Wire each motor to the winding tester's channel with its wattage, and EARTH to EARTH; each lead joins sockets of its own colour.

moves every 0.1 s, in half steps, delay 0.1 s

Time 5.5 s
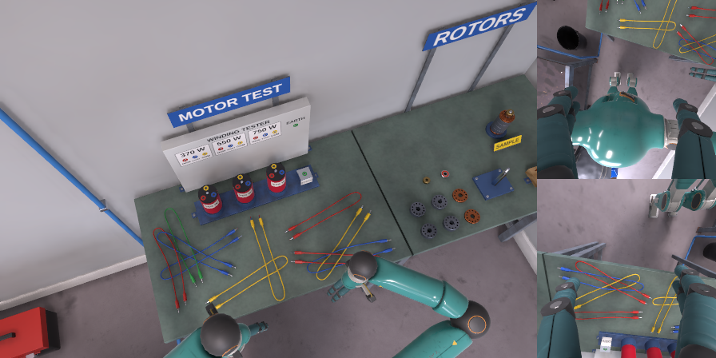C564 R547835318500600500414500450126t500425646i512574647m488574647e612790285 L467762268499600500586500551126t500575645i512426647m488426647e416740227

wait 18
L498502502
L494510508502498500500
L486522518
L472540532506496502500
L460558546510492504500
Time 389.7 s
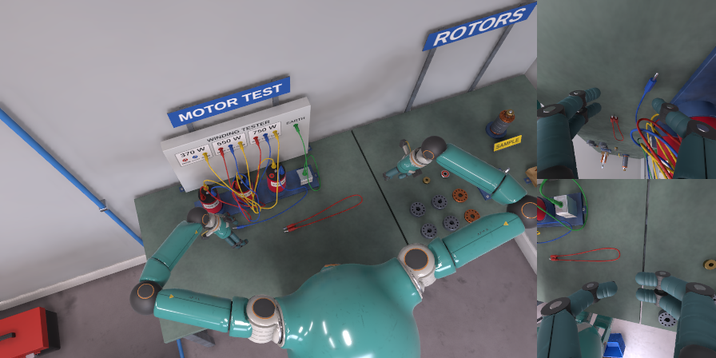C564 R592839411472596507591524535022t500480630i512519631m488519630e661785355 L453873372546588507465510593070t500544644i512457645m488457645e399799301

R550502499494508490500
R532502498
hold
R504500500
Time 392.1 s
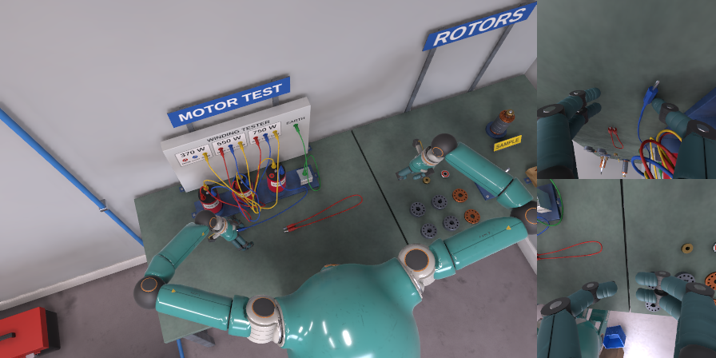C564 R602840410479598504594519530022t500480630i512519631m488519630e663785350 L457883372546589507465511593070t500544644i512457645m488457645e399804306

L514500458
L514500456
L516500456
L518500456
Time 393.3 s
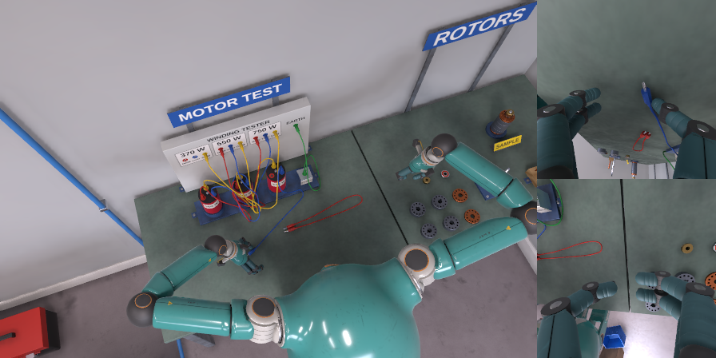C564 R602840410479598504594519530022t500480630i512519631m488519630e663785350 L467882351546588507465511593070t500544644i512457645m488457645e398798293

L494472510510522508500
L492478516518544514500t500497496i500504494m500504494
L494480518524562520500t500492491i500512485m500512485
L494482516528572524500t500488486i500511486m500512486
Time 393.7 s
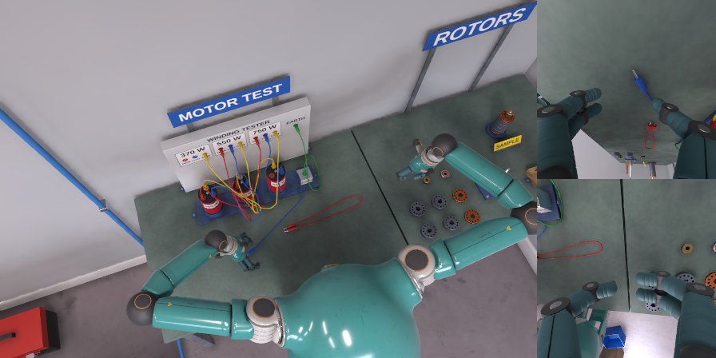C564 R602840410479598504594519530022t500480630i512519631m488519630e663785350 L465876354539592505494497600060t500540640i512463639m488463639e399797295

L496484514526576524500t500490489i500510491m500510491
L498484512522578522500t500493494i500510498m500510498
L500482510520580522500i500511500m500511500e508496536
L498484510518580522500t500497500i500505500m500505500e506494532
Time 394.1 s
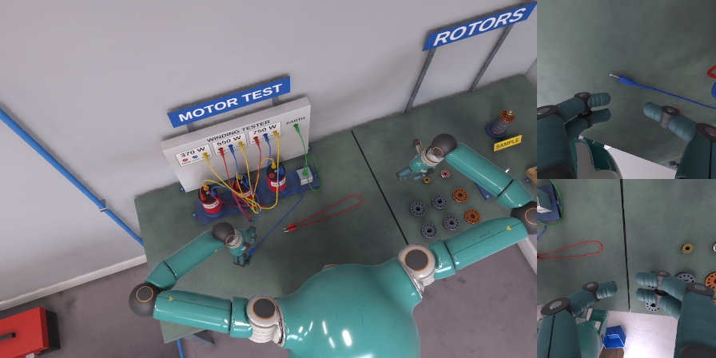C564 R602840410479598504594519530022t500480630i512519631m488519630e663785350 L464872356525597503552484584035t500529629i512476631m488477631e399797302

L498486508514580522500t500495500i500505500m500504500e508498536
L498490508510580522500t500493500m500502500e508500538
L498494510508582520500t500495500
L496502510506582520500t500496500
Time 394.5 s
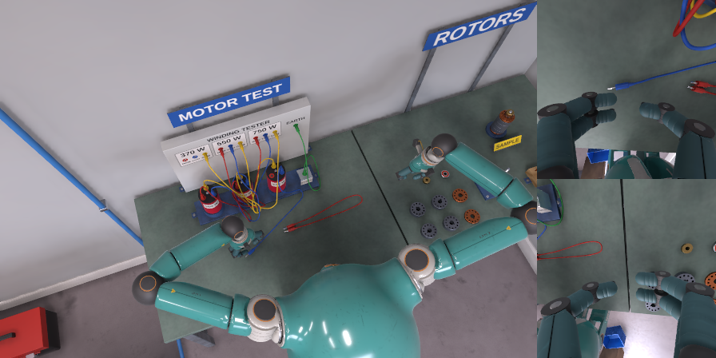C564 R602840410479598504594519530022t500480630i512519631m488519630e663785350 L463870358512599502589489545026t500524630i512481631m488480631e401796308

L498506508502582520500t500500499i500501499m500502499
L500510502498582520500t500497498i500504498m500505498
L502510496496582518500t500499499i500501499m500501499e516504540
L502512490494582518500t500499501i500499501m500499501e512502534
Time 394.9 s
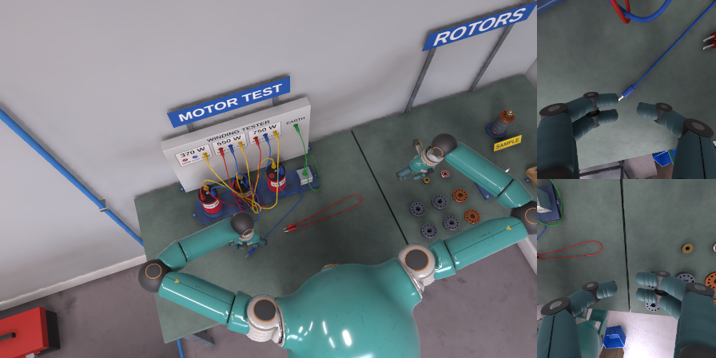C564 R602840410479598504594519530022t500480630i512519631m488519630e663785350 L462872359496600499597504477020t500520628i512483630m488483629e404799318

L502512490490580518500i500498501e516502538
L500512492488576516500
L498510498488564514500i500499500m500499500
L498512500488550510500
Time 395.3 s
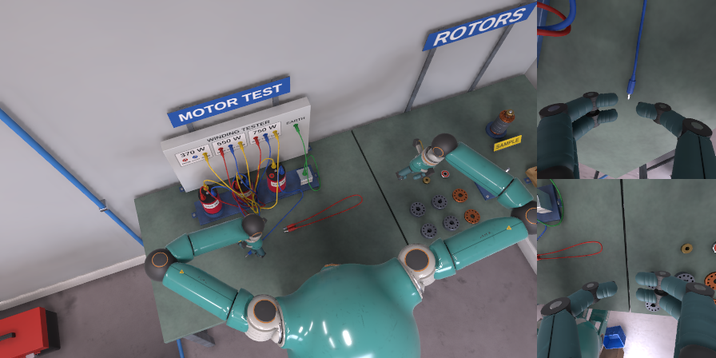C564 R602840410479598504594519530022t500480630i512519631m488519630e663784350 L462874357484599497573510432022t500521630i512482631m488482631e406799324

L498506504492536506500
L500504502494522504500
L500504502498510502500
hold
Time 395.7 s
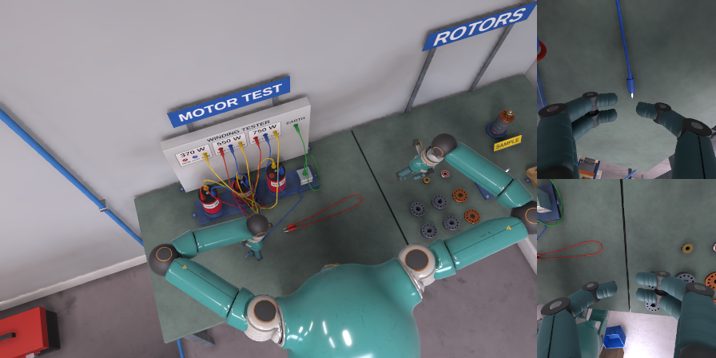C564 R602840410479598504594519530022t500480630i512519631m488519630e663784350 L462876358478598496554509416022t500521630i512481631m488481631e408801328

hold
hold
L500504500500496500500
L504512502500490500500
L506520502500486500500
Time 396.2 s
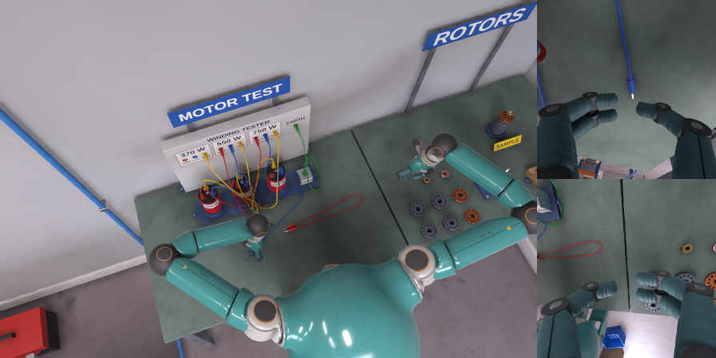C564 R602840410479598504594519530022t500480630i512519631m488519630e663784350 L462876358478598496554509417022t500521630i512481631m488481631e408801329

L508522504500484502500
L510524504500484502500
L512524504498484500500
L508526504500488500500
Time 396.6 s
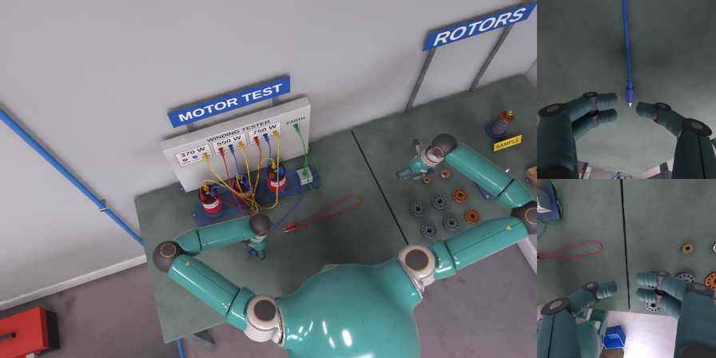C564 R602840410479598504594519530022t500480630i512519631m488519630e663784350 L463881359478597494563509423022t500521630i512481631m488481631e410805332

L502530502
L498528498
L496522498
L496516498
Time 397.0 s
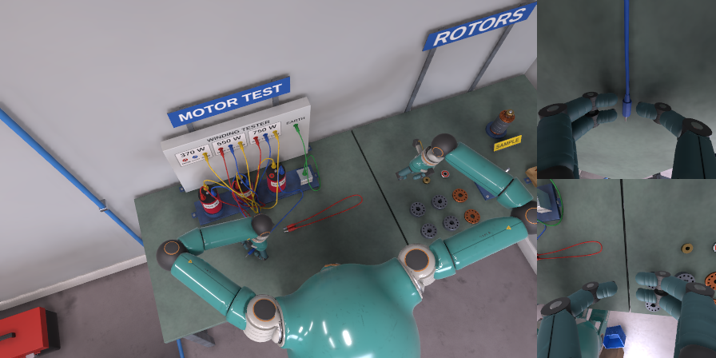C564 R602840410479598504594519530022t500480630i512519631m488519630e663784350 L464887359478597492567509427022t500521630i512481631m488481631e411809334

L496512498
Lt500500501
L498508500
L500506500
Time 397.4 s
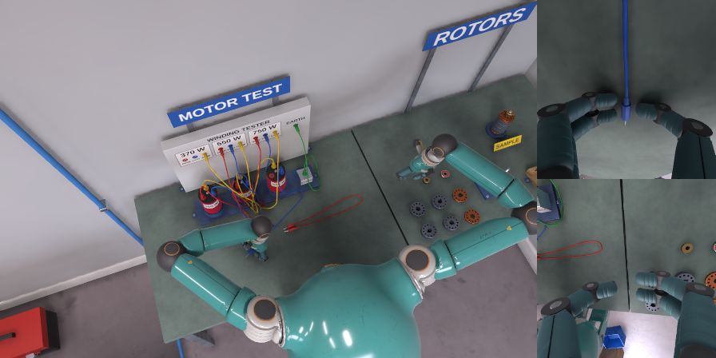C564 R603840410479598504594519530022t500480630i512519631m488519630e663784350 L464888359479597493567509427022t500520628i512481630m488481631e411810333

L500504502t500500502
Lt500496502i500504501m500505500
L500502502t500496501
Li500504501m500505500
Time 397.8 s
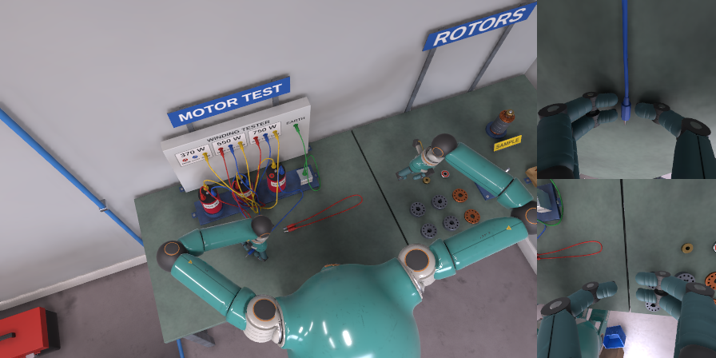C564 R602840410479598504594519530022t500480630i512519631m488519630e663784350 L464888359479597492567509427018t500518629i512482630m488483631e411810334

Lt500497500i500505500m500505500
Lm500505500
Lt500497501i500504501m500505500
Lt500497501i500504501m500505500
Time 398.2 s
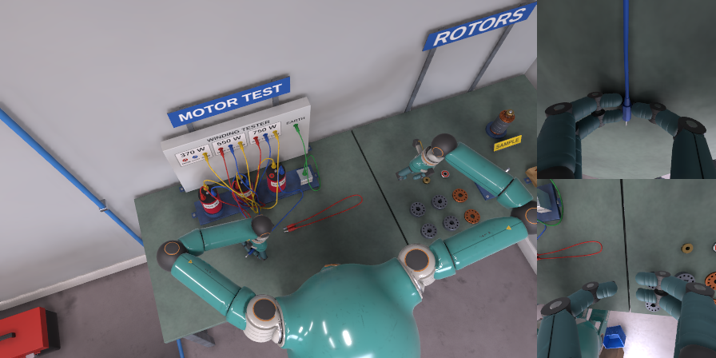C564 R602840410479598504594519530022t500480630i512519631m488519630e663784350 L464888359479597493567509427010t500514629i512487630m488489631e411810334

Lt500502501i500504501m500499500
Li500505500m500499499
Lt500499499i500501500m500503499
Lt500494498i500502499m500506498
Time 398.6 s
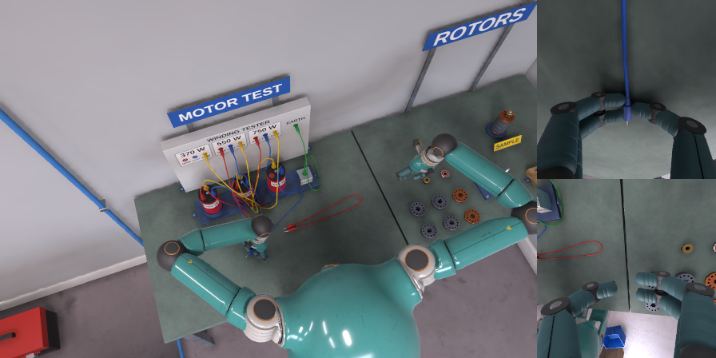C564 R602840410479598504594519530022t500480630i512519631m488519630e663784350 L464888359478597493567509427008t500515629i512491630m488489631e411809334

Lt500491496i500503498m500508497
Lt500491495i500506497m500508496
L500502500t500491495
hold
